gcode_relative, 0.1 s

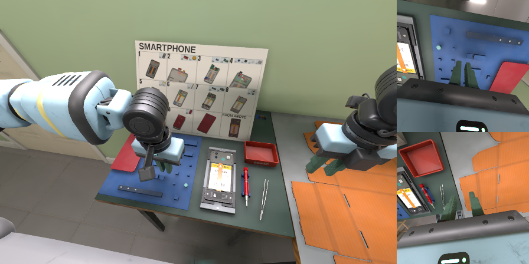R 436 -242 118, 0 0 -100, -1 -100 0, 30. L 420 135 44, 0 -1 -100, 11 99 -1, 9. Base. Head 9 49. Camera 222 12 444, 65 10 -75, 15 -99 0

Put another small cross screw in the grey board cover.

T2 G91 G1 X-6.6 Y13.9 Z0.2 A0.2 B-0.1 C8.0 S9.7
